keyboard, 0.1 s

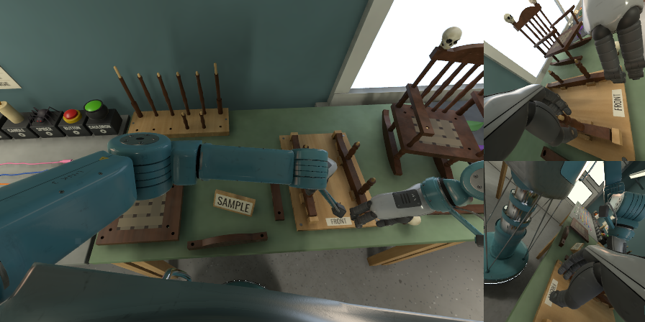R 302 523 171, -1 100 1, -100 -1 10, 35, tips 15 22 125, 24 72 126, 7 71 126. L 192 539 273, -2 100 -1, -67 -2 -75, 25, tips 15 -27 124, 24 -67 125, 6 -67 125. Base. Camera 1398, 0 84 55, 100 0 0

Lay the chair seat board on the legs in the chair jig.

L> z3
